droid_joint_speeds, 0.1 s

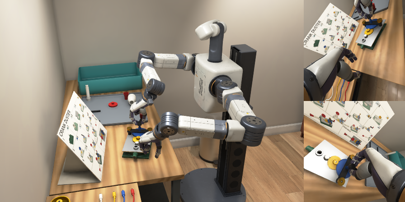R joints 101 -6 -95 87 72 -99 108, 497 121 120, -9 -4 -100, 95 -31 -7, 16, tips 15 31 124, 24 62 125, 6 62 125, -10 43 56, -22 41 51. L joints 82 85 -74 99 113 -67 -39, 489 411 132, 0 0 -100, -64 77 0, 40, tips 15 -20 124, 23 -75 125, 6 -75 125, -10 -41 65, -22 -39 59. Torso joints 607. Base. Camera 677 1453 926, -16 -88 -45, -98 20 -2

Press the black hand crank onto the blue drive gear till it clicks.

[-0.04, -0.01, -0.03, 0.01, -0.04, 0.02, 0.03, 0.99, 0.000, 0.000, 0.000, 0.000, 0.000, 0.000, 0.000, 0.000, 0.000, 0.000, 0.000, 0.000, 0.000, 0.000, 0.000, 0.00, 0.00, 0.00, 0.00, 0.00, 0.00, 0.00, 0.58, 0.000, 0.000, 0.000, 0.000, 0.000, 0.000, 0.000, 0.000, 0.000, 0.000, 0.000, 0.000, 0.000, 0.000, 0.000, 0.000, 0.000, 0.000, 0.00]
